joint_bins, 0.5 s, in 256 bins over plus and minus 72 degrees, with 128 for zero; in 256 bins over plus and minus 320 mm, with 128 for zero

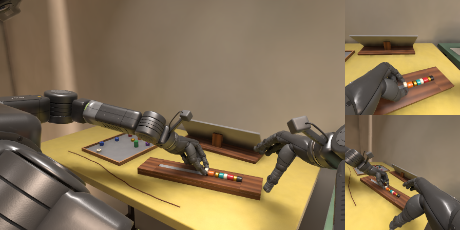R joints 48 53 -9 91 102 -73 -12, 545 -292 134, 1 58 -81, 81 47 35, 96, tips 15 -12 123, 21 106 124, 4 106 125, -13 107 122, -28 104 102. L joints 95 15 -95 89 40 -56 119, 611 -100 39, 13 -59 -80, -97 -25 2, 4, tips 15 -34 124, 15 -63 125, 7 -44 71, -10 -40 63, -21 -39 57. Torso joints 169. Base. Camera -7 -450 407, 76 59 -27, 61 -79 0

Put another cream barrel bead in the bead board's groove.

128 128 128 128 128 128 128 255 128 128 128 128 128 128 128 128 128 128 128 128 128 128 128 128 127 128 127 128 128 128 0 128 128 128 128 128 128 128 128 128 128 128 128 128 128 128 128 128 128 128
